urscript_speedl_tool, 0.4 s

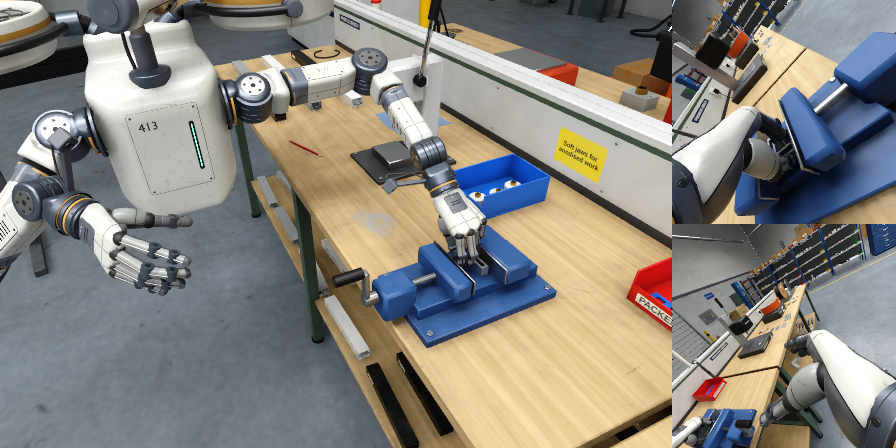R -235 388 508, 92 36 19, 24 -10 -96, 96, tips 15 -12 123, 21 106 124, 4 106 125, -13 107 122, -28 104 102. L 214 634 727, 17 98 -10, -34 15 93, 10, tips 15 -33 124, 24 -58 125, 7 -58 125, -10 -42 56, -22 -42 51. Camera 1605, -4 59 81, 100 6 0

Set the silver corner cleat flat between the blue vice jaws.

speedl(in_tool([0.000, 0.000, 0.000, 0.00, 0.00, 0.00]), a=5) # right
rq_move(0) # right
set_thumb([0.000, 0.000, 0.000]) # right
set_index([0.000, 0.000, 0.000]) # right
set_middle([0.000, 0.000, 0.000]) # right
set_ring([0.000, 0.000, 0.000]) # right
set_little([0.000, 0.000, 0.000]) # right
speedl(in_tool([0.002, 0.002, 0.009, 0.00, 0.00, 0.00]), a=5) # left
rq_move(255) # left
set_thumb([0.000, 0.000, 0.000]) # left
set_index([0.000, 0.000, 0.000]) # left
set_middle([0.000, 0.000, 0.000]) # left
set_ring([0.000, 0.000, 0.000]) # left
set_little([0.000, 0.000, 0.000]) # left
